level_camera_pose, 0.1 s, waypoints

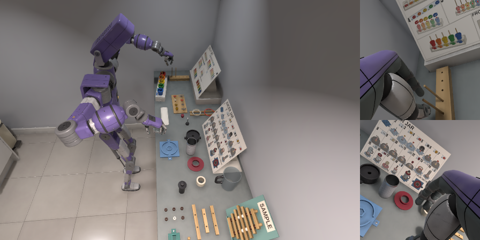R -96 877 751, 0 100 0, 99 0 10, 56, tips 15 11 124, 24 82 125, 6 82 126, -10 40 66. L -52 1010 1660, 5 100 7, -86 7 -50, 8, tips 15 -30 124, 15 -62 126, 7 -44 74, -10 -40 66. Base. Camera 2070, 3 72 69, 100 -4 0
R476719438500600500599500510056t500500500i500500500m500500500r500500500 L487753665505600507414507450008t500500500i500500500m500500500r500500500 B500500500

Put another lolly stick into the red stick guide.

R476719438500600500599500511056 L498758676506600506427508433008i500501500
